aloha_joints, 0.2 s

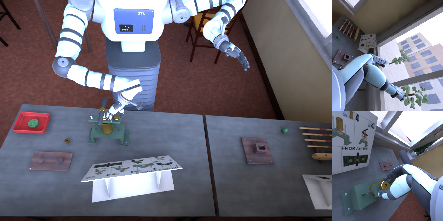R joints 68 30 -80 95 109 -144 -157, 441 -121 236, 0 0 -100, 36 -93 0, 31, tips 13 18 105, 20 61 105, 5 61 105. L joints -13 117 16 138 37 -78 -117, 456 362 617, 94 -28 17, -33 -88 35, 81, tips 13 10 103, 18 -89 104, 3 -89 105. Torso joints 377. Base. Camera 954 -74 1094, -52 21 -83, 18 98 13
[-0.224, 2.045, 0.281, 2.410, 0.649, -1.354, -2.035, 1.00, 0.013, 0.010, 0.103, 0.018, -0.089, 0.104, 0.003, -0.089, 0.105, 1.195, 0.523, -1.393, 1.659, 1.898, -2.518, -2.737, 0.38, 0.013, 0.018, 0.105, 0.020, 0.061, 0.105, 0.005, 0.061, 0.105, 0.377, 0.000, 0.000, 0.000]

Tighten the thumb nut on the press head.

[-0.223, 2.046, 0.282, 2.412, 0.651, -1.356, -2.034, 1.00, 0.013, 0.010, 0.103, 0.018, -0.089, 0.104, 0.003, -0.089, 0.105, 1.195, 0.524, -1.395, 1.659, 1.900, -2.517, -2.732, 0.38, 0.013, 0.018, 0.105, 0.020, 0.061, 0.105, 0.005, 0.061, 0.105, 0.377, 0.000, 0.000, 0.000]
